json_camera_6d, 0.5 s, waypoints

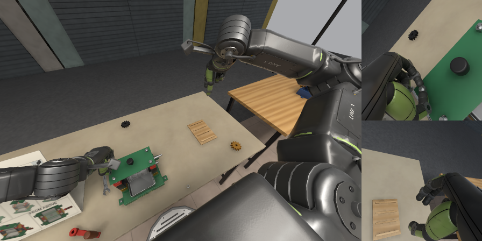R 111 -128 485, -1 68 74, 12 -73 67, 38, tips 15 21 124, 23 74 125, 6 73 125, -10 40 66, -21 39 59. L -272 178 475, -1 69 73, 21 71 -67, 2, tips 18 -34 106, 19 -57 108, 6 -45 62, -10 -43 56, -22 -42 51. Base. Head -28 47. Camera 1423, 0 -68 -73
{"right": {"position": [0.111, -0.128, 0.485], "rotation": [-0.993, -0.096, 0.074, 0.121, -0.730, 0.673], "gripper": 0.038, "thumb": [0.015, 0.021, 0.124], "index": [0.023, 0.074, 0.125], "middle": [0.006, 0.073, 0.125], "ring": [-0.010, 0.040, 0.066], "little": [-0.021, 0.039, 0.059]}, "left": {"position": [-0.272, 0.178, 0.475], "rotation": [0.978, -0.147, 0.149, 0.210, 0.710, -0.672], "gripper": 0.002, "thumb": [0.018, -0.034, 0.106], "index": [0.019, -0.057, 0.108], "middle": [0.006, -0.045, 0.062], "ring": [-0.010, -0.043, 0.056], "little": [-0.022, -0.042, 0.051]}, "base": [0.000, 0.000, 0.000], "head": [-0.488, 0.820]}

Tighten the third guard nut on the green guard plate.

{"right": {"position": [0.112, -0.128, 0.485], "rotation": [-0.993, -0.096, 0.074, 0.121, -0.730, 0.673], "gripper": 0.038, "thumb": [0.015, 0.021, 0.124], "index": [0.023, 0.074, 0.125], "middle": [0.006, 0.074, 0.125], "ring": [-0.010, 0.040, 0.066], "little": [-0.021, 0.040, 0.059]}, "left": {"position": [-0.271, 0.179, 0.476], "rotation": [0.928, 0.268, -0.259, -0.372, 0.673, -0.639], "gripper": 0.000, "thumb": [0.019, -0.042, 0.102], "index": [0.020, -0.048, 0.103], "middle": [0.006, -0.045, 0.062], "ring": [-0.010, -0.043, 0.056], "little": [-0.021, -0.041, 0.052]}, "base": [0.000, 0.000, 0.000], "head": [-0.488, 0.820]}
